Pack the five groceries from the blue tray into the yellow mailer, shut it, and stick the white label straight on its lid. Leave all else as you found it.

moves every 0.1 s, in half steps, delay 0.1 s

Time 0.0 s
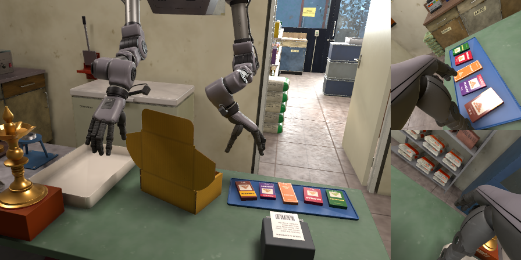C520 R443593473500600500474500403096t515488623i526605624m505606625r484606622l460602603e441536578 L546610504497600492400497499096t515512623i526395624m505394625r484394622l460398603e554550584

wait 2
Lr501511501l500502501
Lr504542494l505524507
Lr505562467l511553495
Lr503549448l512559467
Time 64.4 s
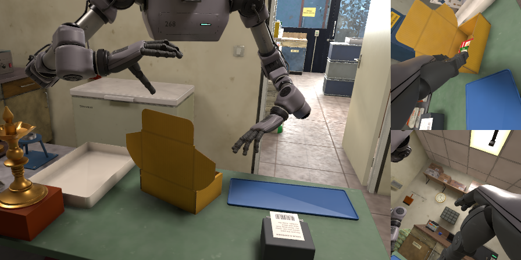C520 R482536458581556517556417503096t515488623i526605624m505606625r484606622l460602603e382547509 L560612504501595469596508527033t566404579i530360601m505352608r481368608l460398601e587553599

Lt497498499l499495494
Rt500498500i500503499m500501500 Li500499499
Rt500491496i501511494m500507496r500503498l500501499
Rt500483491i502521487m500514491r499512493l499507496
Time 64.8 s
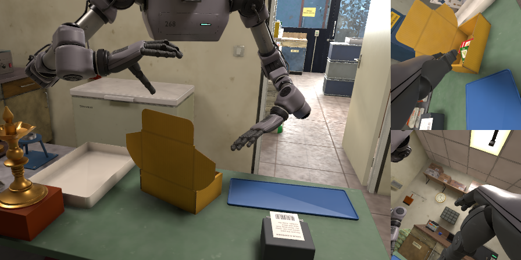C520 R482536458581556517556417503096t515487623i526606624m505607625r484606622l460602603e382547509 L560612504501595469596508527030t556397575i530357597m505347602r480356598l456378586e587553599

Rt500479487i503522483m500521485r498520487l497515488
Rt500484489m500519485r498520485l496519484
Rt500491492i501509490r499512490l496517483
Ri501504495m500506495r499507493
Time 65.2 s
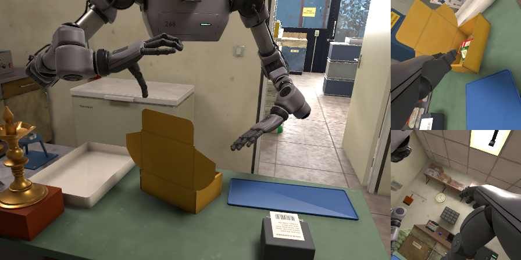C520 R482536458581556517556417503096t515466610i529628610m505628611r482625609l458614594e382547509 L560612504501595469596508527030t556396575i530357597m505347602r480356598l456378585e587553599

Rm500502498r500504496l499505493
hold
R502522513500496500500 L496504478494506501500
R506554531500492500500 L492512446487512500500
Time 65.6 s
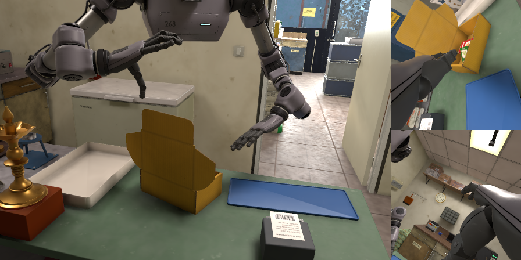C520 R482536458581556517556417503096t515463607i529632605m505633606r481633602l455623584e382547509 L560612504501595469596508527030t556396575i530357597m505347602r480356598l456378585e587553599

R506582546498488501500 L489518417479520499500
R507594552498486501500 L489520403476524496500
R507604552498484501500 L486520392472526498500
R504606545497482499500 L484520392474524497500
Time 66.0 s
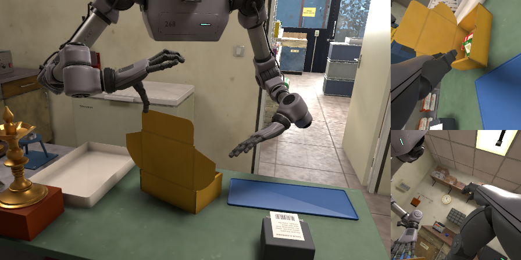C520 R483550466580556523556417508096t515463607i529632605m505633606r481633602l456623585e388555517 L558615489497590457599510513030t556396575i530357597m505347602r480356598l456378585e579563587

R494608538499480498500 L484520392474524497500
R482610533499480498500 L486518392474526497500
R469596524500482500500 L483516391472526498500
R460572515500486500500 L480512394472526498500
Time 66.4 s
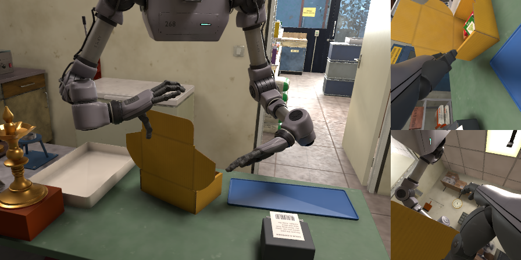C520 R482573475577555533553416516096t515463607i529632605m505633606r481633602l456623585e401564526 L554619466489581442599509493030t556396575i530357597m505347602r480356598l456378585e570570565

R468544507500492500500 L470508397472526498500
R483520501 L464502402473528500500
L453494420476528500500
L441484437476528500500
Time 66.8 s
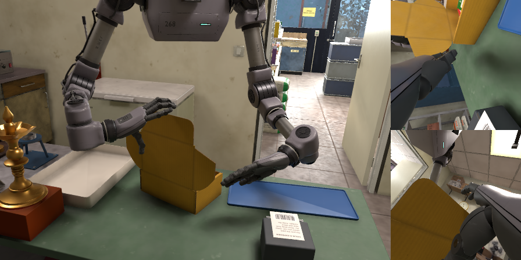C520 R476583477576554537551416519096t515463607i529632605m505633606r481633602l456623585e402564526 L548621444477568431596505473030t556396575i530357597m505347602r480356598l456378585e566569542

L436482460479526501500
L439482478482526504500
L458486491488518503500
hold
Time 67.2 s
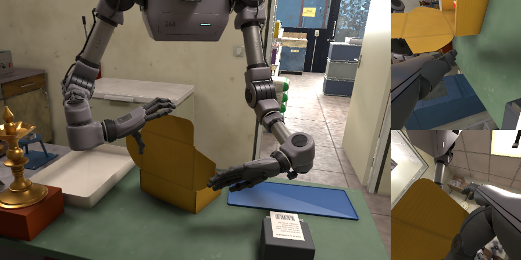C520 R476583477575554537551416519096t515463607i529632605m505633606r481633602l456623585e401564525 L535617434462556427589500454030t556396575i530357597m505347602r480356598l456378585e561567530

L498500501500502500500
hold
hold
R503512505
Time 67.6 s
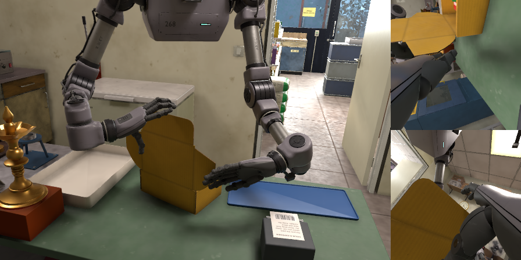C520 R476583477575554537551416519096t515463607i529632605m505633606r481633602l456623585e401564525 L533616434459555427587500451030t556396575i530357597m505347602r480356598l456378585e560566529

R507526510
R510534515
R510532517500502500500
R516524524495502503500
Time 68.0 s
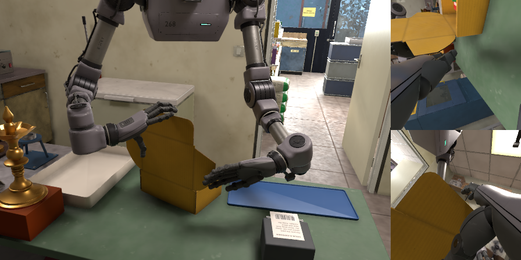C520 R477587479575554537551416519096t515463607i529632605m505633606r481633602l456623585e404566527 L533616434459555427587500451030t556396575i530357597m505347602r480356598l456378585e560566529

R522516532490502507500
R524510533482500513500
R521510530476500518500
R516512524473500522500
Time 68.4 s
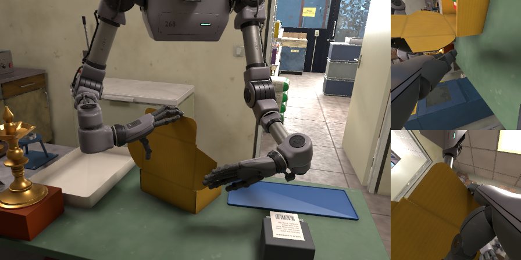C520 R481591485573560533555420524096t515463607i529633604m505633606r481635600l456623585e407567534 L533616434459555427587500451030t556396575i530357597m505347602r480356598l456378585e560566529

R512518521471500523500i500498501r500496503
R510526515471500523500r501494504
R508534512471500523500i499494505r501492506
R501546506472500525500i499492508
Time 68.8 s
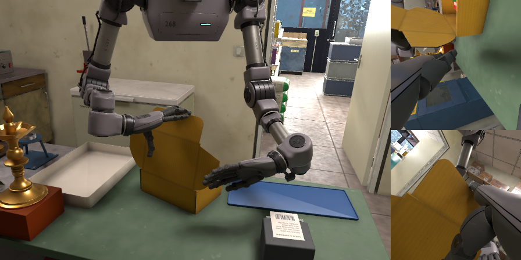C520 R484593488564574519565434539096t515463607i530638599m505633605r480639596l456623585e411568541 L533616434459555427587500451030t556396575i530357597m505347602r480356598l456378585e560566529

R499550503472502525500i499492508r501490508
R496548497473502522500i499494505r501492507 L500498500
R496540495477500518500r501493505
R498508496495500504500i500498501
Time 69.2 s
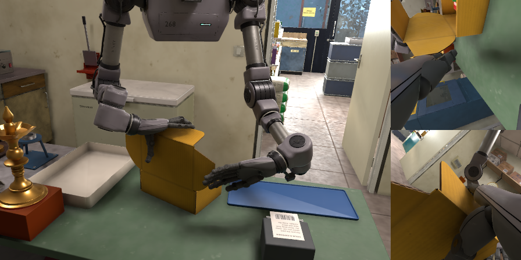C520 R484603488552586503574454549096t515463607i529630607m505633605r481633602l456623585e421570549 L533616434459555427587500451030t556396575i530357597m505347602r480356598l456378585e560566529

R501472502515500490500i500500499
R499450498525500483500i500503498
R497444495529500482500i500504497r500497502
R492444488530500479500r500499501
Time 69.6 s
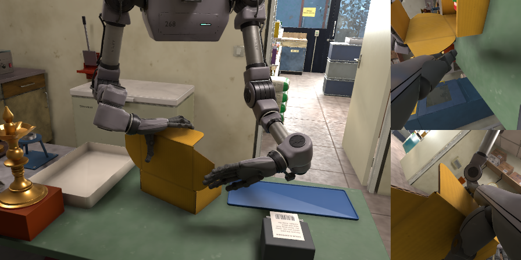C520 R484600488554584507572449547096t515463607i529629607m505633605r481630604l456623585e418569547 L533616434459555427587500451030t556396575i530357597m505347602r480356598l456378585e560566529

R485448483528500480500r500501500
R474464464521500483500r500504498
R469488453515500486500r500504497
R474514459516500483500
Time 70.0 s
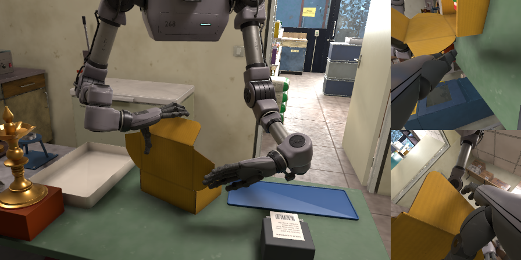C520 R481590485564573522564433537096t515463607i529632605m505633605r481630604l456623584e406566537 L533616434459555427587500451030t556396575i530357597m505347602r480356598l456378585e560566529

R487532477521500479500
R497540490524500475500
R501536493521500479500
R500522496514500487500
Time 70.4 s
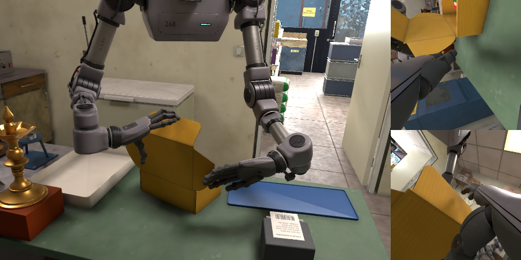C520 R478594479574560531554420526096t515463607i529632605m505633605r481633602l456623584e407567529 L533616434459555427587500451030t556396575i530357597m505347602r480356598l456378585e560566529

hold
hold
R497520495
R496538491500498500500
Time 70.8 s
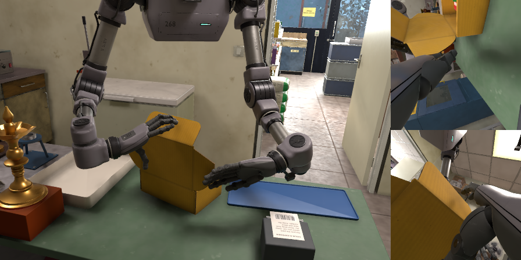C520 R478596479578553534548415521096t515463607i529632605m505633605r481633602l456623584e409568527 L533616434459555427587500451030t556396575i530357597m505347602r480356598l456378585e560566529

R501540497
R506530508
R510526515499500503500
R509524514
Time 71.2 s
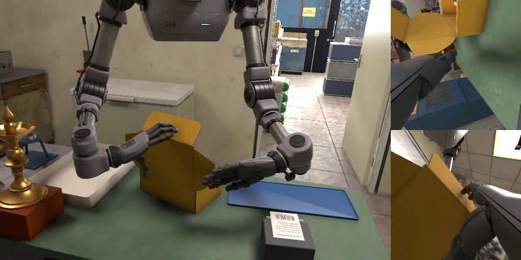C520 R478603479577553535548415522096t515463607i529632604m505633605r481633602l456623584e413569525 L533616434459555427587500451030t556396575i530357597m505347602r480356598l456378585e560566529

R508524512i500499501
R507526510
R503530507i500496504
R501530502i499494505
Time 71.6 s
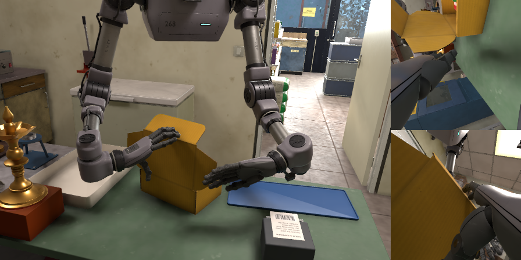C520 R480608481577553535548415522096t515463607i530637601m505634605r481633602l456623584e416570526 L533616434459555427587500451030t556396575i530357597m505347602r480356598l456378585e560566529

R500520500i499492507
Ri499490508m500494504
Ri499489508m500492505
Ri499488509r500498502
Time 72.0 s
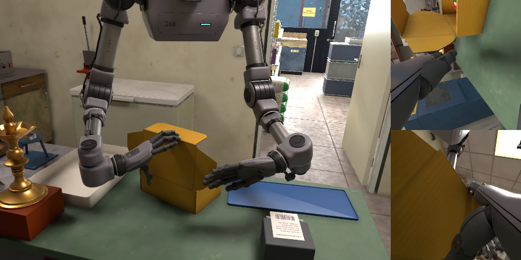C520 R480611481578552535548415522096t515463607i530638600m505639602r481635600l455623584e418570525 L533616434459555427587500451030t556396575i530357597m505347602r480356598l456378585e560566529

Ri499487509m500491506
R498510501i498487509m500490506r500497502
Ri498486509m500490506r500497502
Ri498486509m500489506
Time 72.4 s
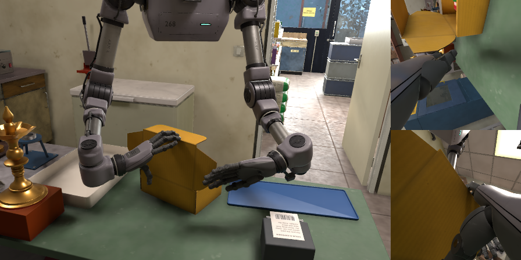C520 R480611481578552535547415522096t515463607i529636601m505637603r481634601l455623584e418570525 L533616434459555427587500451030t556396575i530357597m505347602r480356598l456378585e560566529

Ri498486510r500497503
Rm500489507
Ri498486510m500489507r500496503
Rm500488506 L500500504
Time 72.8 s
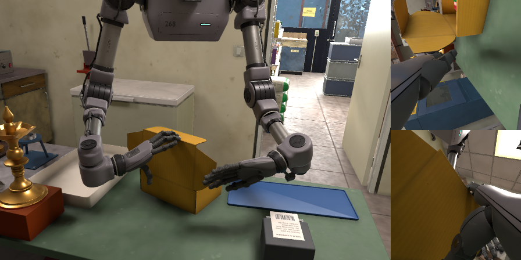C520 R480611481578552535547415522096t515463607i529634603m505636604r481634601l455623584e418570525 L533616434459555427587500451030t556396575i530357597m505347602r480356598l456378585e560566529

Rm500488506 L501504521
L506508541
Rm500488506 L520508555500498500500
Ri498486509 L532504558500496500500m500499500
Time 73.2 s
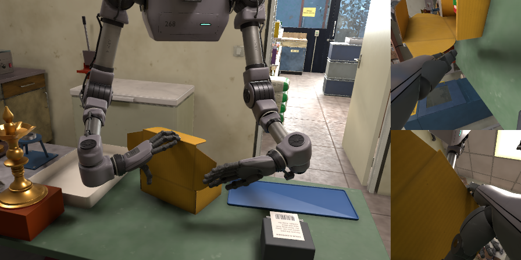C520 R480610481578552535547415522096t515463607i529633604m505635605r481633602l455623584e418570525 L533617438459555427587500451030t556396575i530357597m505347602r480356598l456378585e560568533

L530502563500494500500m500499500
L521500567500494500500
Rm500488506 L506502568500494500500m500499499
Rm500487506 L494502565500494500500i500499498
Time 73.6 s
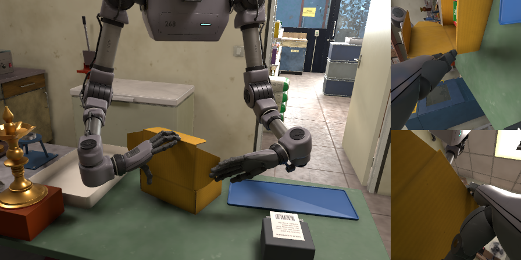C520 R480610481578552535547415522096t515463607i529632604m505634605r481633602l455624584e418570525 L539617450462555426589500455029t556396575i530358598m505347603r480356598l456378585e562571547

L481500562498494501500m500500499
L471500556498494501500m500500499
L459502548500494500500m500498497
L448502540500494500500m500495494
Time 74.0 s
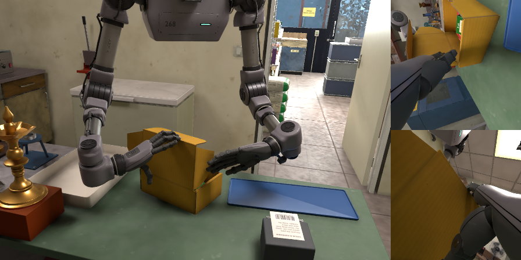C520 R480610481578552535547415523096t515463607i529632604m505634605r481633602l455624584e418570525 L536617462466555423591500459028t556396575i530357597m505351606r480356598l456378585e559572562

L442500528500494500500m500494494
Ri499487509 L442498517500494500500m500493493
Rm500487507 L446498504500494500500i500500501
L454500497500496500500r500500501
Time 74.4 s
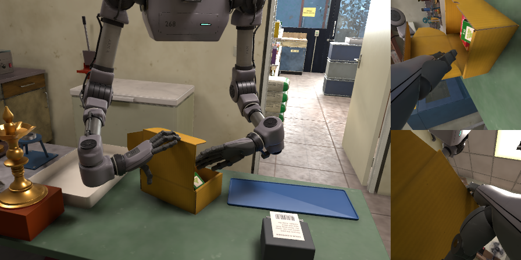C520 R480610481578552535547415522096t515463607i529632604m505634605r481633602l455624584e418570525 L525617469470555422593500464030t556396575i530357596m505346601r480356598l456378585e550573570

L471500496m500502502
L493500499500498500500m500503503r500499500
Rr500498502 L522500500r500499499
Rm500487506 L547500500r500498498
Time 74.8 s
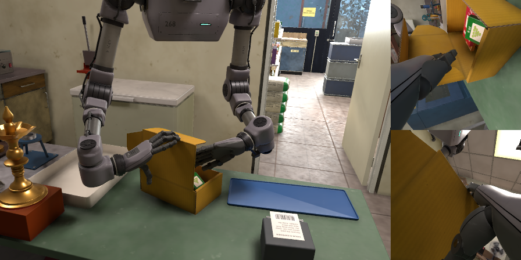C520 R480610481578552535547414522096t515463607i529632605m505634605r481633602l455624584e418570525 L520617468471555421594500466030t556396575i530357597m505346601r480356598l456378585e544573571

L568500498r500500499
R499512503 L575502495
R499498503 L578502487
R498484501i499488508r500498501 L574502482
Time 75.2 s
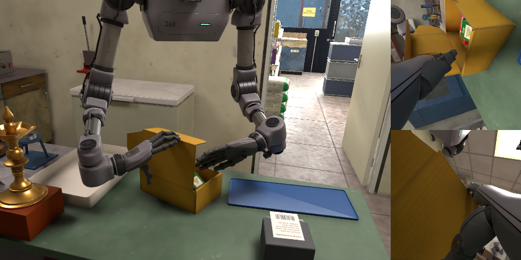C520 R480610481578552535547415522096t515463607i529631605m505633605r481633602l455624584e417570525 L532617468472555421594500466030t556396575i530357597m505347602r480355597l456378585e554573570

R494474492 L565500482r500500501
R489470485i499495504m500493503r500501499 L552500484
R486466480i500498502m500498501r500502498 L529500491r500501501
R487462482500502500500i500500499m500503499 L511500495r500499499
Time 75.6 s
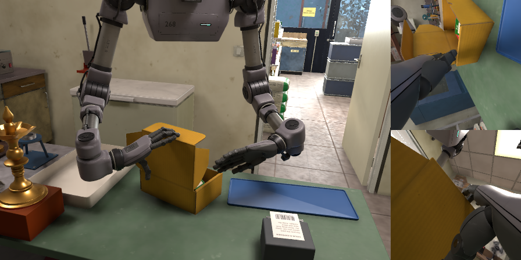C520 R479605480577553535548415522096t515463607i528624611m505623610r481631603l455624583e414569526 L545617464471555421594500466030t556396575i530357597m505347602r480355597l456378585e565572565

R492458488i500503498m500509496 Lr500499499
R496458497i501508494m500509495 Lr500501500
R500472500i501507494m500507496 Lr500500499
Ri501505496 Lr500501500
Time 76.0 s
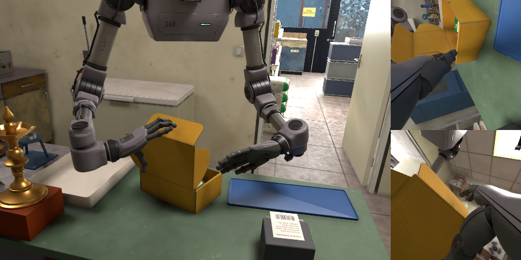C520 R477597477577554534549416522096t515463607i528627609m505630607r481633601l455624583e409568525 L546617463472555421594500466030t556396575i530357597m505347602r480355597l456378585e566571565

R500498500
Lr500500501
R501496497 L503498501
R510476489489500501500 L523480502505500506500
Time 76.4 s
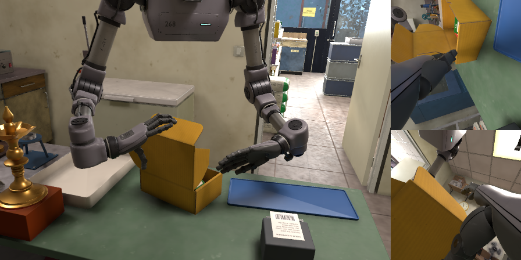C520 R477596478577553534549415522096t515463607i529632605m505633605r481633601l455624583e408567526 L546617464472555421594500466030t556396575i530357597m505347602r480355597l456378585e566571565

R519452480479502503500 L548460504511500513500
R526434472471504505500 L570440502516498519500
R524428471469506506500 L575432504519498522500
R521424470467506505500 L578428505519498522500
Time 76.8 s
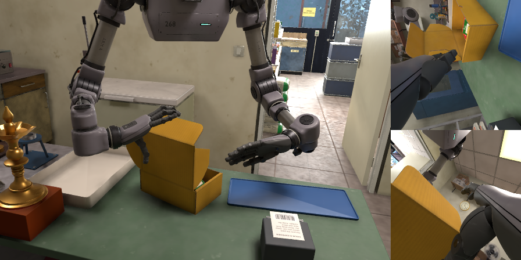C520 R480587474576559527551420531096t515463607i529632605m505633605r481633601l455624583e407567525 L555610464468558425594510467030t556396575i530357597m505347602r480355598l456378585e574569564

R521424470467506505500 L578428505519498522500
R519426471467506505500 L578428505519498522500
R518426473467506505500 L576428506521498521500
R517424474467506505500 L576428506521498521500
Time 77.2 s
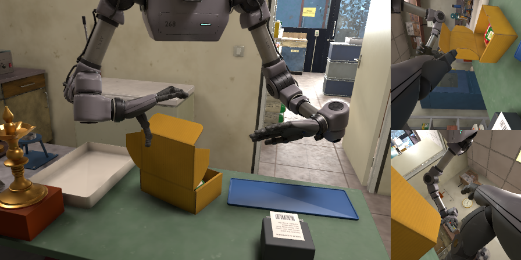C520 R485572467574567508556432547096t515463607i529632605m505633605r481633601l455624583e404565521 L570595466459562433591529471030t556396575i530357597m505347602r480355598l456378585e588563561

R517424474469506504500 L577428508519496522500
R514432478472506502500 L577428508519496522500
R512444483477506502500 L575430508518496520500
R506468490486504502500 L563438507517498516500
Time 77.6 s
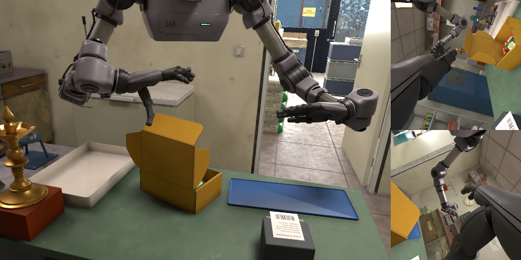C520 R488557461572569490560445558096t515463607i529632605m505633605r481633601l455624583e403563514 L586580468451565442586547479030t556396575i530357597m505347602r480355598l456378585e599556558

L547452506513498514500
L524474504
R500502500
L500500500500500500500
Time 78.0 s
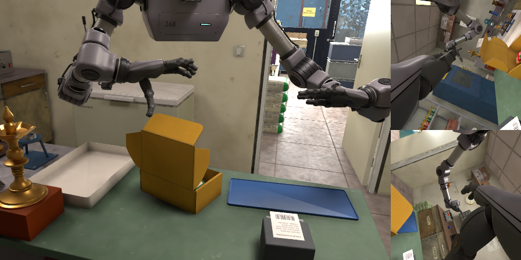C520 R489553459571569484562450560096t515463607i529632605m505633605r481633601l455624583e403563513 L596570469445565447581556485030t556396575i530357597m505347602r480355598l456378585e605551555

hold
hold
L500502500 B499502496
B499505490
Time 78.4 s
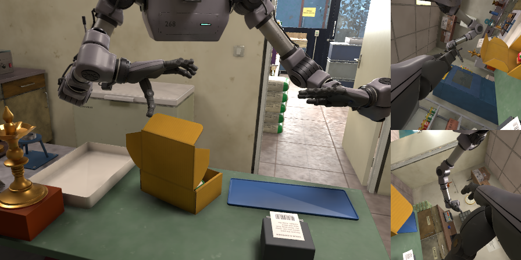C520 R489553459571569484562450560096t515463607i529632605m505633605r481633601l455624583e403563513 L596570469445565447581556485030t556396575i530357597m505347602r480355598l456378585e605551555

R500500500 B498508483
B497511476
B496514468
B496518461
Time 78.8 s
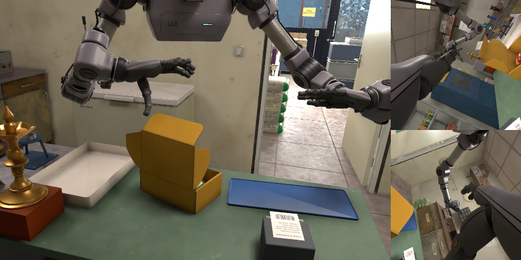C520 R486553461570569481565450557096t515463607i529632605m505633605r481633601l455624583e404563518 L594570465442565450580556480030t556396575i530357597m505347602r480355598l456378585e608551551

B495521455
B495524448
B494526443
B494529437
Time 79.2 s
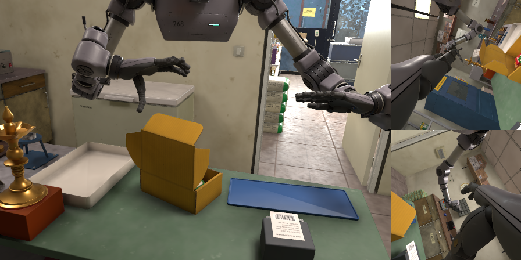C520 R482553467567569472572450548096t515463607i529632605m505633605r481633601l455624583e407563533 L589570456436565459577556470030t556396575i530357597m505347602r480355598l456378585e614551541

B493532431
B493533428
B493535425
B493537421
